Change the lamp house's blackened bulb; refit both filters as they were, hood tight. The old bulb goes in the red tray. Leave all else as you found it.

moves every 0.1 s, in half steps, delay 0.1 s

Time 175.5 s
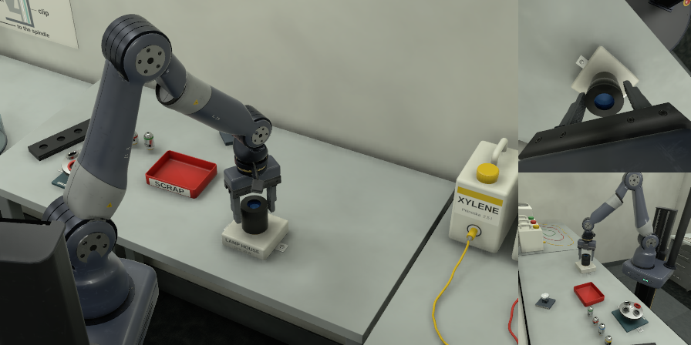C539 R488810596500600500406500466067e443686566

hold
hold
hold
hold
R499498499500454500500
R499496499500408500500
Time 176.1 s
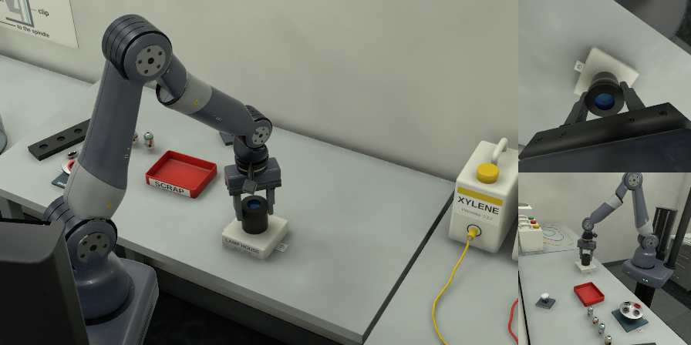C539 R488810596500600500404500472057e443686566

R499496499500390500500
R499494499499388499500
R499494499500388497500
R499494499501388499500
R499494499500388497500
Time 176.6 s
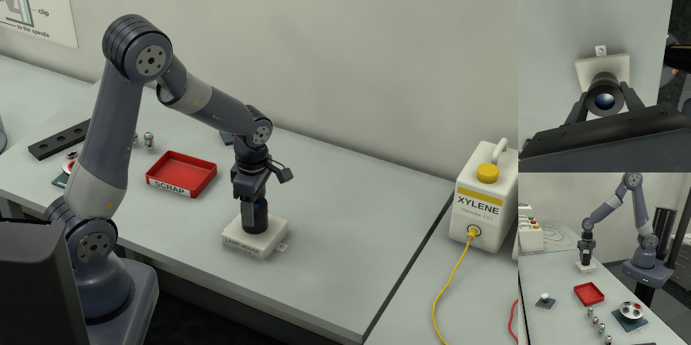C539 R488810597499600500474500403057e443686566

R499494499500388497500
R497494497501388499500
R497494497500388500500
R497494497500390500500
R497494497500388500500
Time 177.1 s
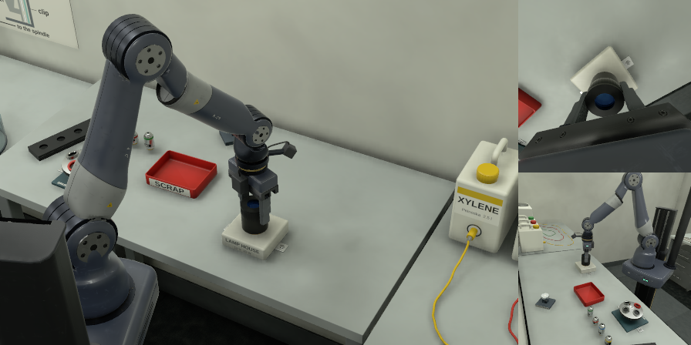C539 R488810597499600500571500429057e443686566

R497494497500388497500
R499494496500388497500
R499494496499390499500
R499494496500388497500
R500494497500388497500
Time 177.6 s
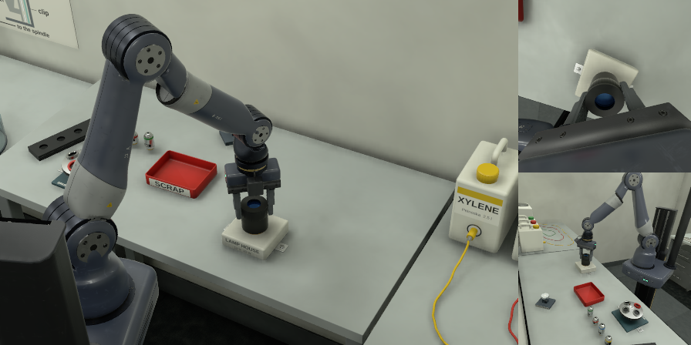C539 R488810597499600500597501526057e442686566

R500494497500388497500
R500494497500388497500
R500494497500388497500
R500494497500390497500
R500494497500394497500
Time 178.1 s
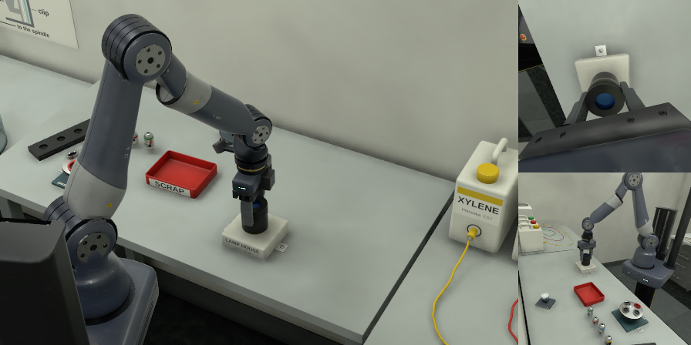C539 R487810597499600500526501597057e442686566

R501494499501416499500
R501496499501442499500
R501500499500470500500
R499500499
hold
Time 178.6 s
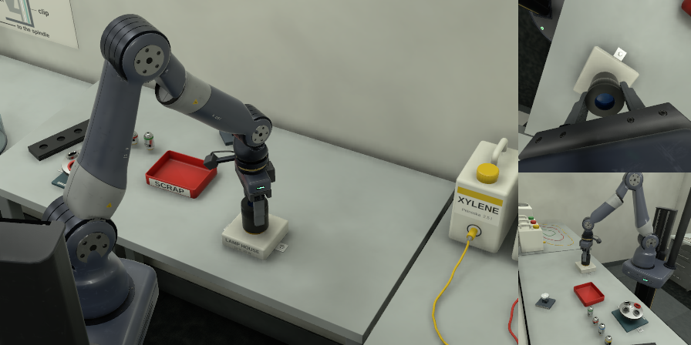C539 R488809596500600500470500595058e442686566

hold
R499486499
R499470499
R499452499
R501438501500502500500
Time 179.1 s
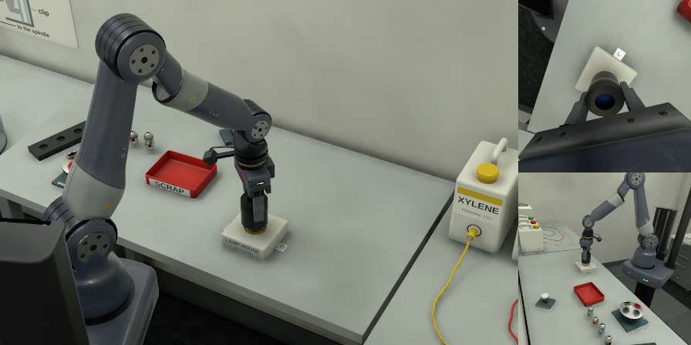C539 R488805596500600500470500595057e440685564

R507432507500516500500
R516440515500536500500
R539470538500564500500
R559504557500590500500
R566532564500600500500
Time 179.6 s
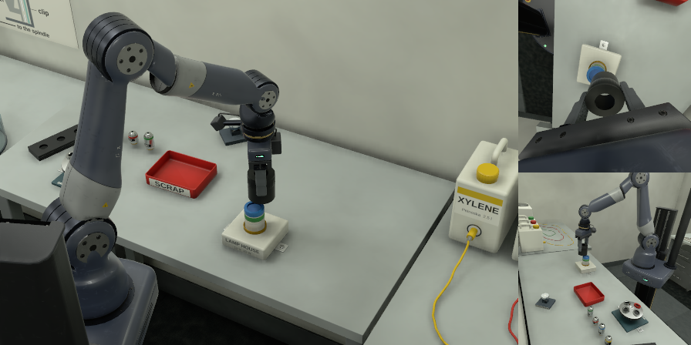C539 R494792602500600500506500600057e436683562

R562546560501602499500
R555558553501602499500
R549564545501598499500
R536564535501576499500
R524560524501550499500
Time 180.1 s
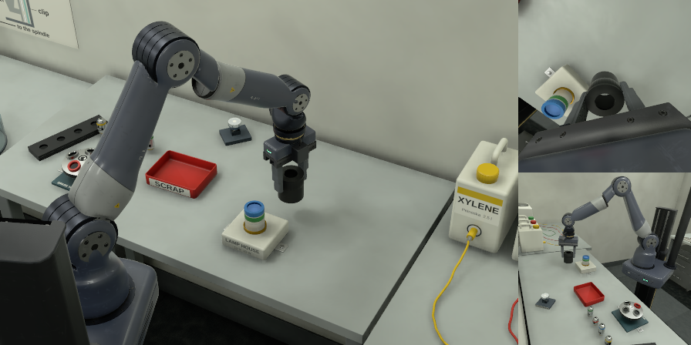C539 R509807617500600499583500556057e453695576

R512552511501526499500
R505542503
R500528500
R499514499
R497506497
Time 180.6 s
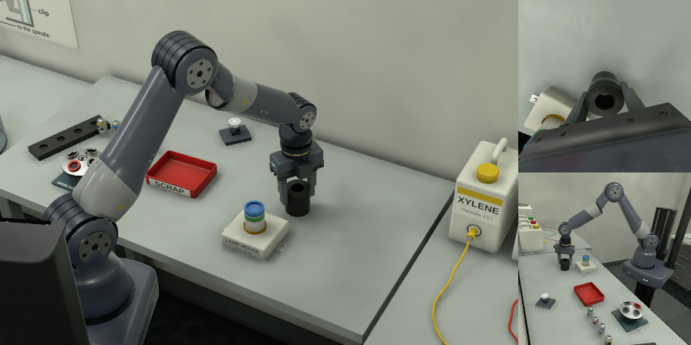C539 R512819619500600500591500541057e460703582

R499500499
hold
hold
R499498499500500500516
hold
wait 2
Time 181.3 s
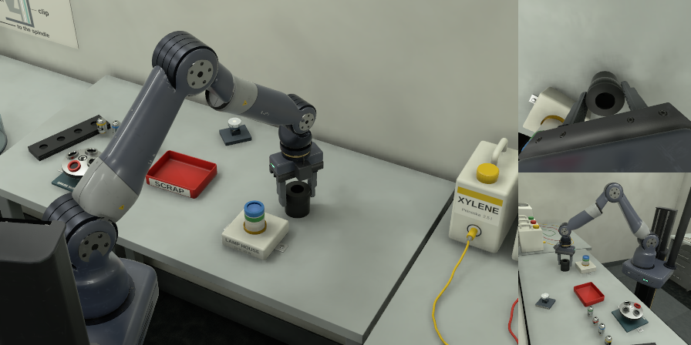C539 R512819619500600500591500541066e461704582

hold
hold
R500494500
R499484499
R499466499
R499446499
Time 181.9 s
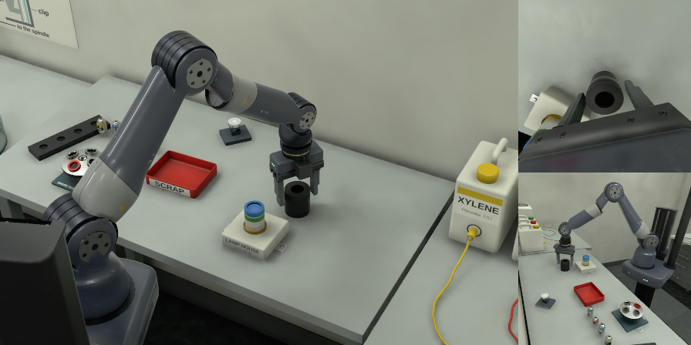C539 R512818619501600500591500541073e460703581

R488434489500508500487
R469434471501522501500
R454444455501544501500
R443462446500570500500
R437478441500588500500
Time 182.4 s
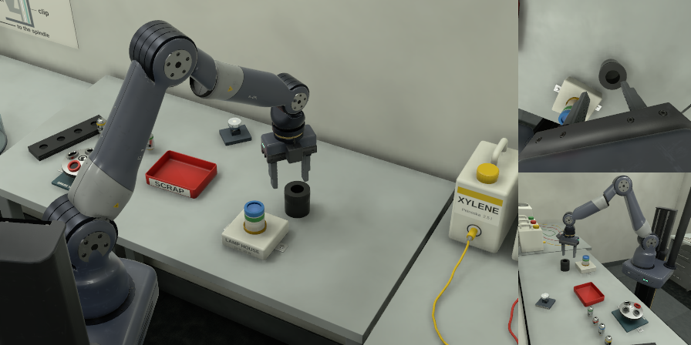C539 R506802614500600500597500524060e451693574

R434488438501592501500
R439502441501580501500
R448520448499558501500
R462536464499532501500
R482548483499514501500
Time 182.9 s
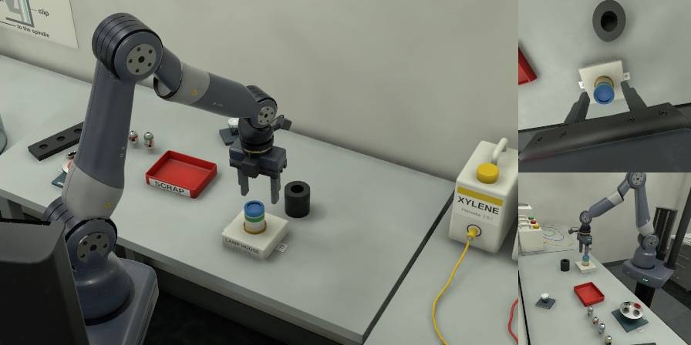C539 R490801598501600500589500453060e439684564

R496550496
R500542500
R500530500
R500520500
R500510500501500499472
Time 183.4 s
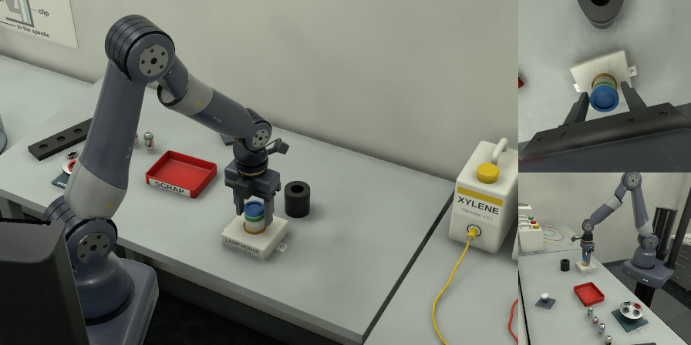C539 R488813596500600499585500448060e444687567

hold
hold
hold
hold
hold
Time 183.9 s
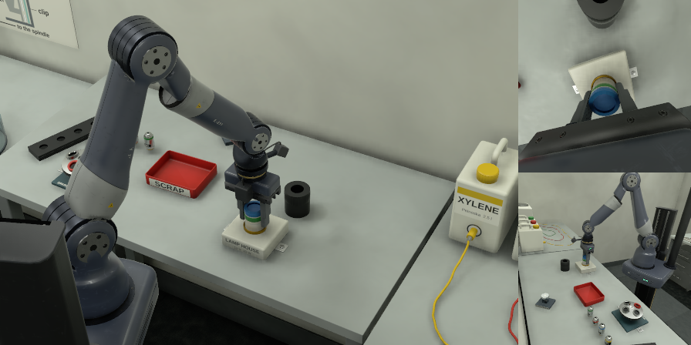C539 R488814596500600500585500448043e445688568

R500484500
R500468500
R499452499
R503444497
R528454489
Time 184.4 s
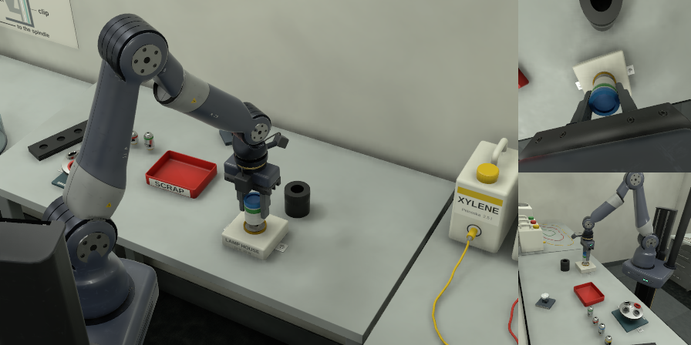C539 R488807596501600500585500448043e441686565

R558474478
R581500468
R591520464
R594534464
R588542467
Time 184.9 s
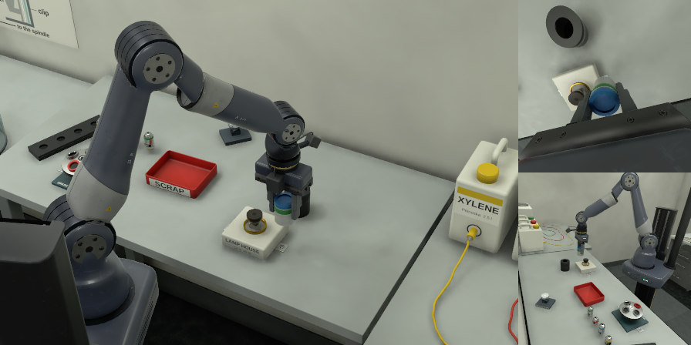C539 R506805589500600500585501448043e448688562

R575550470
R559554476
R535552488
R514546495
R503532497
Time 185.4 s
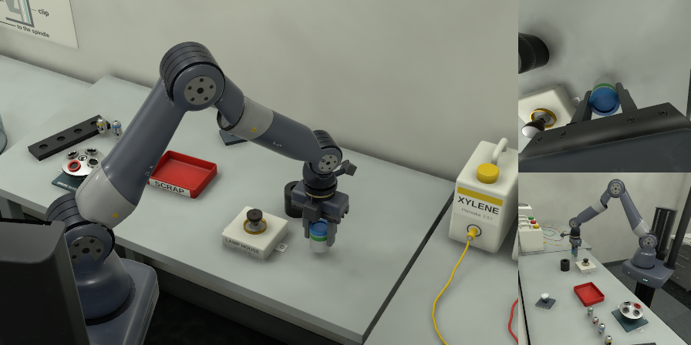C539 R522819583500600500585500448043e465699563

R499520499
hold
hold
hold
R500498500500498500515
hold
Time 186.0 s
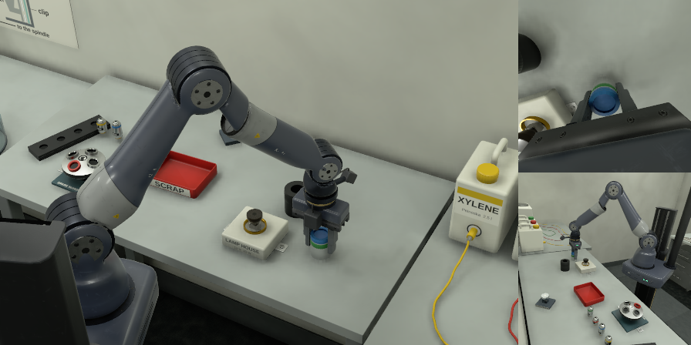C539 R522823583500600500585500448043e468702564

hold
R497500500
hold
hold
R499492499
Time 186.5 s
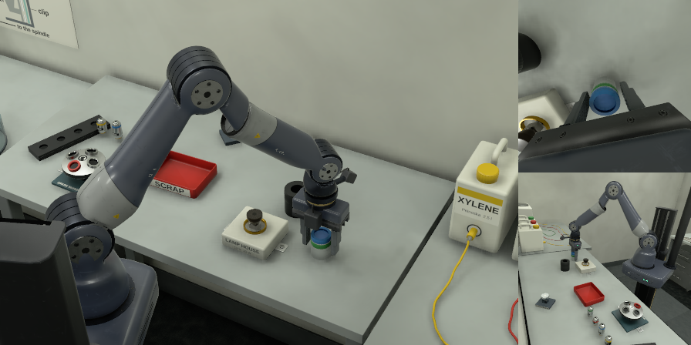C539 R522823583500600500586500449058e468702564

R499480499
R497458500
R496432501
R478422509500500500495
R445436520
